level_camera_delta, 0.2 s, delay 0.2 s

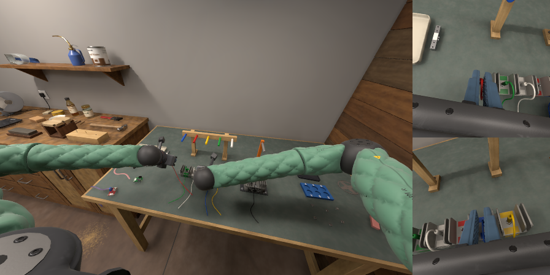R 29 543 524, 17 58 80, 98 0 -20, 11. L -179 513 558, 23 72 66, 94 0 -33, 8. Camera 619, 0 55 84, 100 0 0

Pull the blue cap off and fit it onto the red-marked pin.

R500502499 L500500500500500500492
